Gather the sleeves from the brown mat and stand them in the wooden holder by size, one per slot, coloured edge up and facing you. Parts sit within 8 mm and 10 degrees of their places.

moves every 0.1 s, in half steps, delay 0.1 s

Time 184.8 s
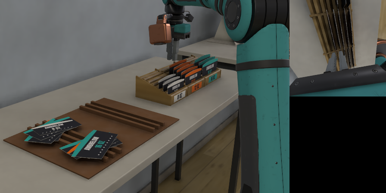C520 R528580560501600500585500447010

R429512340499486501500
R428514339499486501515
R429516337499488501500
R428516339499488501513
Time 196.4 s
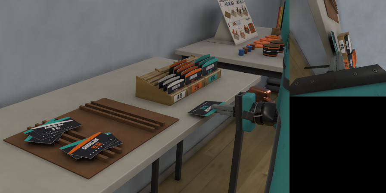C520 R559604513418516555486401507000

R504420564524484432500
R506426571535476418500
R505434575542468413500
R505440578544460413500
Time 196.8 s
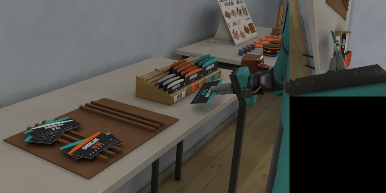C520 R559593523423538551452413491000

R505444583542454416500
R504446588540448418500
R503448592536444422500
R501450593534440425500
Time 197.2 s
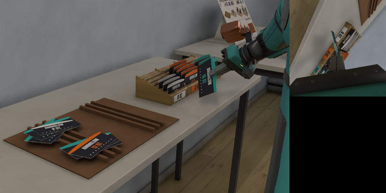C520 R560585537435562543425451456000

R501452596529434427500
R500454598527430429500
R499456599521426433500
R499460599517424437500
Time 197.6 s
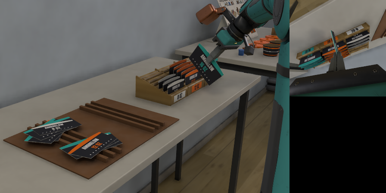C520 R560577554451580533436492423000

R499464599512422440500
R497466598508420444500
R497470595503418446500
R497472592499418450500
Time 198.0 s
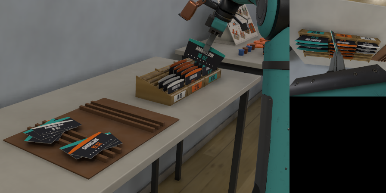C520 R559571571469593520479514403000

R495476588497416453500
R495478585493414458500
R495482582491408462500
R499486581490406469500
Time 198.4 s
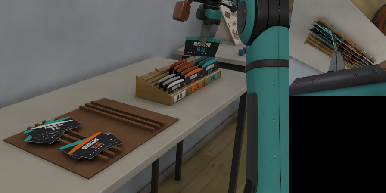C520 R559568586488599508531511406000

R504492582492404479500
R508498580495410487500
R507506563498436493500
R506512541500464497500
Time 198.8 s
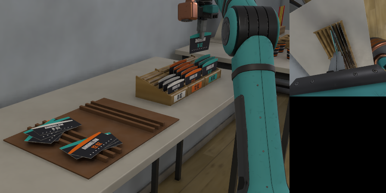C520 R559567601499600500579501438000

R502510518
R502504504500496500500
R500500500
hold
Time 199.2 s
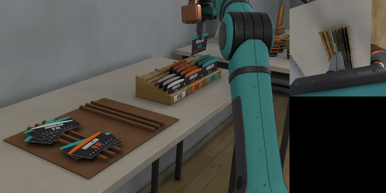C520 R559569604500600500582500443000

hold
R500508497
R501522496
R501544496
R503558497
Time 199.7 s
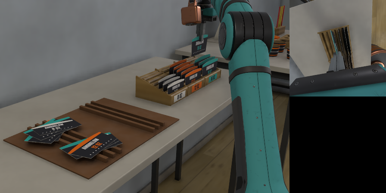C520 R559572604500600500582500443000

R501554499
R500542497
R500534497
R501534496
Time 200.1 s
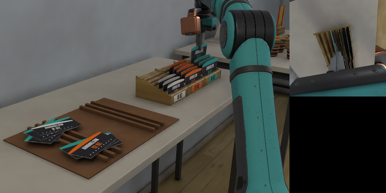C520 R559580604500600500582500443000

R500538497
R500536497
R500528497
R500516497
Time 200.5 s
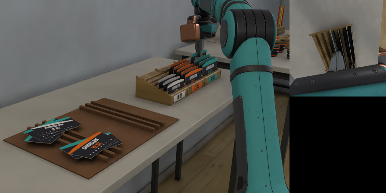C520 R559587604500600500582500443000

R500508497500498500500
R500502497500498500510
hold
hold
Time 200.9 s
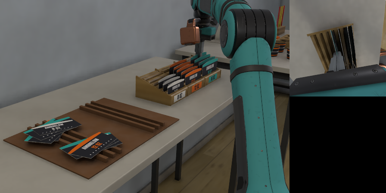C520 R559589604500600500583500444009

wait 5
R501494496
hold
hold
hold
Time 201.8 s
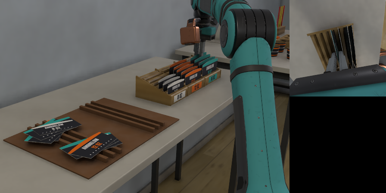C520 R559589604500600500583500444010

hold
R500484497
R500470494
R489450476
R477438451
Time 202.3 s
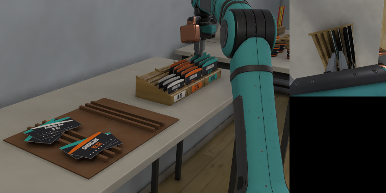C520 R559585603500600500583500444010

R455446416
R440466385501498499500
R429488364500496500500
R424498355500496500503
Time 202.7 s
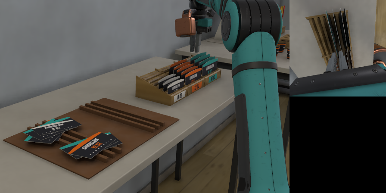C520 R552579590500600500583500444010

R421502352500496500500
R421504349500496500508
R421506349499496501500
R423508348499496501509
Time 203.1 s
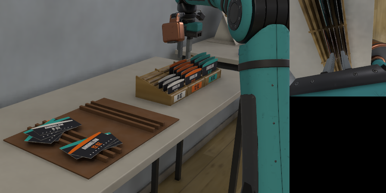C520 R539580566501600501584500446021

R420510348499496501500
R420510345499496501509
R418512346
R421512346499496501508
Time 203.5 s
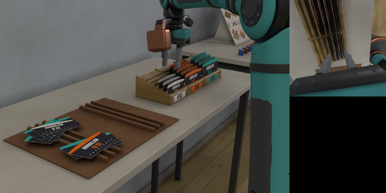C520 R525582541500600501585500448039

R420514348
R420514348499496501508
R418516346
R420516348499496501508
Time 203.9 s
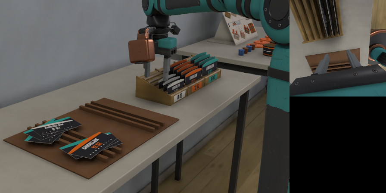C520 R512585515500600501586500450055

R420516348
R420518348499496501506
R420520348499496501500
R420522348499496501500
